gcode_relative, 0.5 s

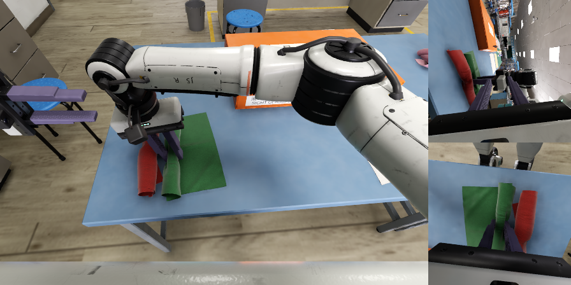R 408 105 20, 1 -16 -99, -9 98 -16, 25. L 431 260 168, 9 -99 -9, 1 -9 100, 46. Base. Head 0 55. Camera 142 0 453, 57 0 -82, 0 -100 0

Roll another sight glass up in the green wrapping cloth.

T1 G91 G1 X0.8 Y-1.9 Z6.7 A17.4 B1.3 C0.0 S16.6
